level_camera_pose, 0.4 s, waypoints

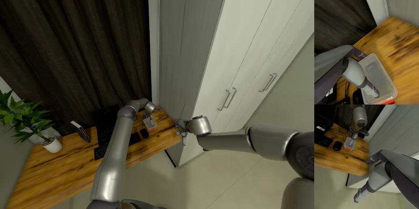R 150 563 419, 0 100 0, -16 0 99, 106, tips 16 -12 136, 28 115 137, 6 116 138, -18 116 134. L -77 750 719, 7 99 -13, 48 -15 -86, 106, tips 16 12 136, 29 -116 137, 5 -119 137, -18 -116 134. Camera 803, 0 61 80, 100 0 0
R538641355500600500484500599106t500500500i500500500m500500500r500500500 L481687430507599487548485414106t500500500i500500500m500500500r500500500

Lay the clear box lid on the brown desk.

L481681430500600502536502407106m500503501
